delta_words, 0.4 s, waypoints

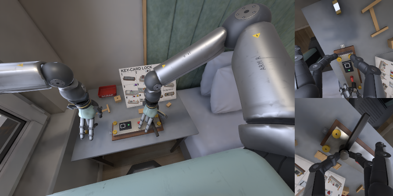R 24 555 295, 0 100 0, -58 0 -81, 18, tips 0 -18 144, 23 85 142, 0 18 146, -23 85 142. L -272 494 253, 0 100 0, 16 0 99, 31, tips 0 25 145, 23 -102 129, 0 -24 146, -23 -102 129. Base. Camera 656, 0 77 64, 100 0 0

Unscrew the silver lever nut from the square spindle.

R left 1 tipaway 0 open 5t500497500i500501500m500504500r500501500 L right 0 close 1t500501500i500500500m500499501r500500500 B500500500
